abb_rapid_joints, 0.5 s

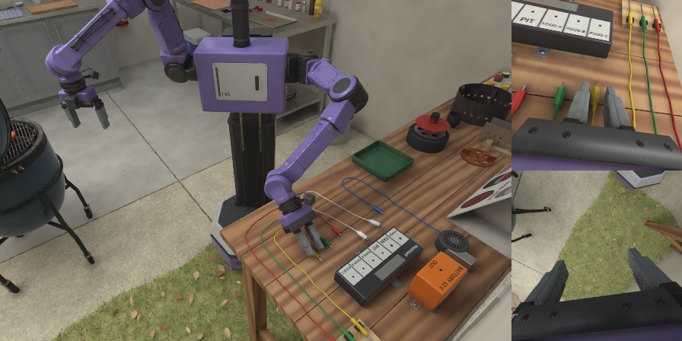R joints 166 -2 -39 109 32 -73 -23, 391 -465 1097, 0 0 -100, 0 100 0, 94. L joints 101 27 48 85 -107 -84 -36, 660 280 878, 58 54 -61, 68 -74 -1, 25. Torso joints 746. Base. Camera 1211 201 1644, -75 -11 -65, -12 99 -3
T_ROB_R: MoveAbsJ [165.9,-1.6,-39.2,108.5,31.8,-72.8,-23.4], vmax, fine, tool0;
T_ROB_R: g_MoveTo 94.0;
T_ROB_L: MoveAbsJ [101.1,27.4,47.7,85.4,-107.4,-83.7,-36.0], vmax, fine, tool0;
T_ROB_L: g_MoveTo 25.4;
Set_torso [746.5];
Set_base [0.0,0.0,0.0];

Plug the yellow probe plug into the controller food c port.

T_ROB_L: MoveAbsJ [100.1,26.9,47.2,84.8,-108.2,-82.9,-35.4], vmax, fine, tool0;
Set_base [-0.1,0.0,0.0];
